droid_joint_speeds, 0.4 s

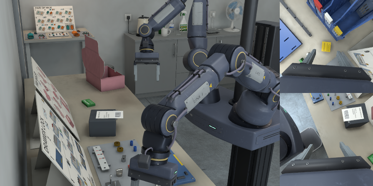R joints 22 -10 -14 131 11 51 -105, 278 -292 181, 23 40 -89, 87 -50 0, 90. L joints 3 61 -27 43 -1 59 20, 693 385 107, 22 15 -97, 56 -83 0, 70. Torso joints 533. Base. Camera 1049 934 659, -48 -80 -35, -86 51 1

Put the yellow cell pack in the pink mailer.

[0.00, 0.00, 0.00, 0.00, 0.00, 0.00, 0.00, 0.18, 0.08, 0.18, 0.03, -0.03, 0.01, -0.16, -0.01, 0.36, 0.000, 0.000, 0.000, 0.000]
